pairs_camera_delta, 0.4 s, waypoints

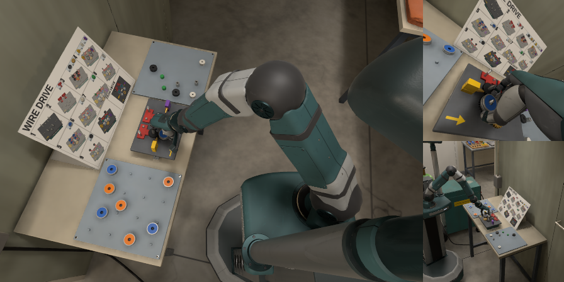R -175 -28 965, -5 38 92, -85 -50 16, 26, tips 15 18 124, 15 76 126, 6 44 73. Base. Camera 1827, 5 -39 -92

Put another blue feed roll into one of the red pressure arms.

position x=+1 y=+1 z=-23 rotation rx=-0.8 ry=-0.4 rz=+0.7 grip=+4 thumb thumb_x=+0 thumb_y=-3 thumb_z=+0 index index_x=+0 index_y=+2 index_z=+0 middle middle_x=+0 middle_y=+0 middle_z=+1 | base forward=+0 left=+0 turn_left=+0.0
